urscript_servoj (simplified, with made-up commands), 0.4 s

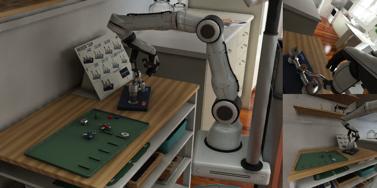R joints 8 10 88 -80 140 81, 472 -169 188, 0 0 -100, -82 -57 0, 40, tips 21 36 176, 34 97 178, 9 97 178, -14 57 94, -30 55 85. Torso joints 296. Base. Camera 106 1601 857, 19 -90 -40, -98 -21 1
servoj([0.1471, 0.1815, 1.5289, -1.3892, 2.4407, 1.4097])
rq_move(180)
set_thumb([0.021, 0.036, 0.176])
set_index([0.034, 0.097, 0.178])
set_middle([0.009, 0.097, 0.178])
set_ring([-0.014, 0.057, 0.094])
set_little([-0.030, 0.055, 0.085])
set_torso([0.296])
set_base([0.000, 0.000, 0.0000])

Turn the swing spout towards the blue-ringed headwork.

servoj([0.1455, 0.2341, 1.5098, -1.3501, 2.4540, 1.5047])
set_ring([-0.014, 0.057, 0.093])
set_base([0.000, 0.000, -0.0001])
